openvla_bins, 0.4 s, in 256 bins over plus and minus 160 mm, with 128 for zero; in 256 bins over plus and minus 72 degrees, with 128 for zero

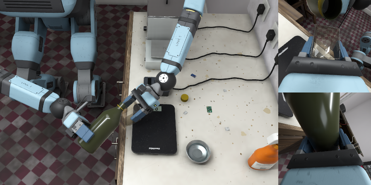R -157 156 927, 73 56 -38, -24 -31 -92, 70. L -33 70 1011, -75 65 10, -53 -69 50, 60. Camera 1670, 0 -59 -81

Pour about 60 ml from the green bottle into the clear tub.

126 127 123 123 123 131 174 128 128 128 128 128 128 153
